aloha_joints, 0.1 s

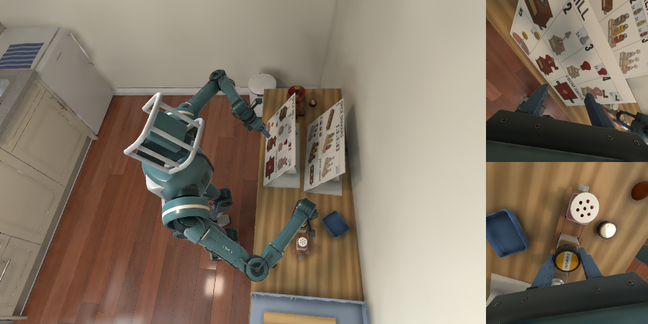R joints 64 44 -65 89 -109 96 114, 506 -259 925, 0 -1 -100, -97 -26 0, 45. L joints 85 50 -65 129 -104 98 103, 419 160 1103, 42 -7 -90, 41 -87 27, 70. Torso joints 431. Base. Camera 296 -589 2192, 0 49 -87, 98 -18 -10
[1.475, 0.864, -1.139, 2.255, -1.810, 1.716, 1.801, 0.63, 1.114, 0.773, -1.133, 1.553, -1.906, 1.677, 1.998, 0.41, 0.431, 0.000, 0.000, 0.000]

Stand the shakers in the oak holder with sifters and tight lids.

[1.475, 0.864, -1.140, 2.253, -1.811, 1.715, 1.800, 0.63, 1.100, 0.761, -1.111, 1.541, -1.919, 1.689, 2.243, 0.35, 0.431, 0.000, 0.000, 0.000]
